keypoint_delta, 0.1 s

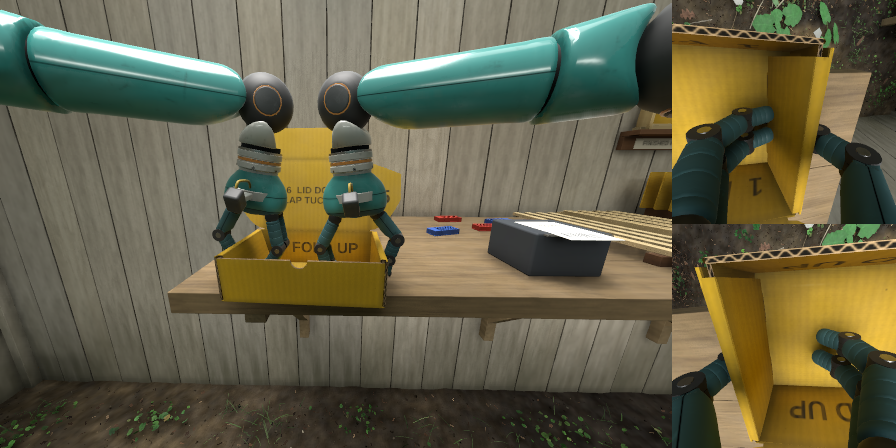R 39 151 325, 11 99 3, -99 11 8, 58, tips 0 -38 146, 12 39 145, -12 35 146. L -139 146 335, -20 98 4, -98 -20 6, 18, tips 0 18 144, 12 -17 145, -12 -17 145. Base. Head 3 14. Camera 174, 0 24 97, 100 0 0

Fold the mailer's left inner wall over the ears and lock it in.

R502516499496496500526499496t500499500i500488503m500503501 L499511501516503497481496499t500481492i500512496m500513496 B500500500
